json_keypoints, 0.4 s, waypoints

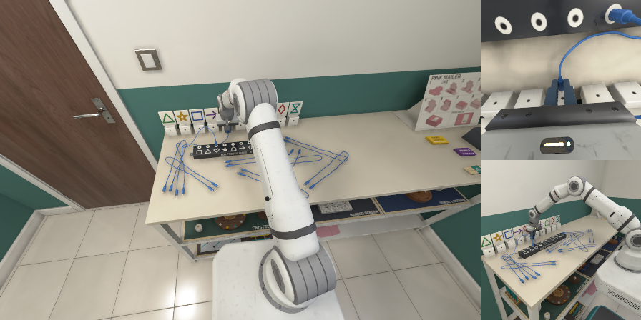R 764 143 47, 26 1 -96, -4 100 0, 10. Base. Camera 1 143 687, 64 -6 -76, -9 -100 0
{"arm": {"points": [732.5, 141.3, 162.3, 764.7, 127.8, 46.5, 763.5, 158.1, 46.5]}, "base": [0.0, 0.0, 0.000]}

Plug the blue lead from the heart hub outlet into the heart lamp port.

{"arm": {"points": [744.3, 142.3, 162.8, 776.2, 133.2, 47.0, 775.9, 153.4, 47.1]}, "base": [0.5, 0.0, 0.000]}
